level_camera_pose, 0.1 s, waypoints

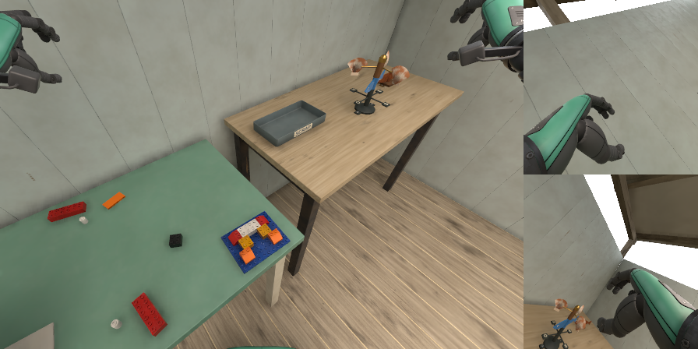R 405 148 531, 8 58 81, 5 -82 57, 54, tips 15 12 124, 24 81 125, 6 81 125, -10 40 66, -21 39 59. L -405 165 464, -8 61 79, 6 79 -61, 58, tips 15 -10 124, 24 -83 126, 6 -83 125, -10 -40 66, -21 -39 59. Base. Head 0 43. Camera 621, 0 73 68, 100 0 0
R601537383508558581505418557054t500500500i500500500m500500500r500500500l500500500 L399541366492561579506579439058t500500500i500500500m500500500r500500500l500500500 B500500500 E500500

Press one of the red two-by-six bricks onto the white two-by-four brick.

R601537383507558581505419558053 L390556364490572568510569428058l499500500 E499499
